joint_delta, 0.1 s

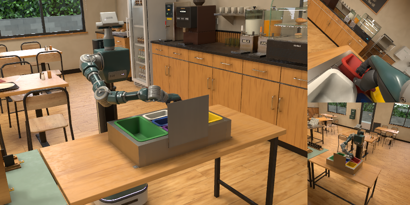R joints 62 5 -52 58 102 -72 -68, 576 173 142, -6 40 -92, -21 89 40, 7, tips 16 33 124, 21 56 127, 4 55 124, -13 52 121, -28 52 109. Torso joints 643. Base. Camera 2056 -808 756, -83 47 -31, 50 86 -4

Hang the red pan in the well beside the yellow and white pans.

R501501501502501498501527t499486500i500516498m500512501r500512500l500515501 B500500500
